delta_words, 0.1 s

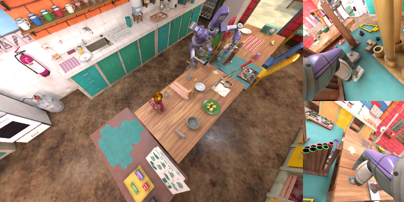R 860 1143 1430, 0 100 0, 37 0 -93, 14, tips 15 26 124, 15 68 125, 6 44 74, -10 40 66. L 1272 1322 1611, 0 100 0, 80 0 59, 1, tips 15 -36 124, 16 -60 125, 6 -44 67, -10 -41 58. Base. Camera 2131, -4 89 46, 100 5 0

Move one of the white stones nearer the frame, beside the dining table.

R right 0 tipaway 0 L right 20 up 33 away 5 ccw 5 close 1t501487496i502512496m500500497r500499498
